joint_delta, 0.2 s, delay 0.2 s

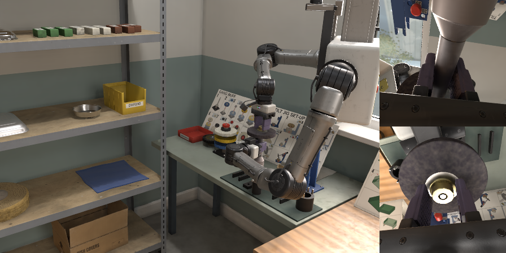R joints 88 21 -108 127 77 -76 -130, 329 -29 329, 0 1 -100, 85 -52 -1, 36. L joints 13 17 -40 94 110 -76 -87, 327 -32 238, -43 -90 0, 90 -43 -1, 24. Torso joints 454. Base. Camera -45 1590 888, 38 -86 -33, -91 -41 2

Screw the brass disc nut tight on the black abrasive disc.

R508497491498505509440487 L501500500501501500501476
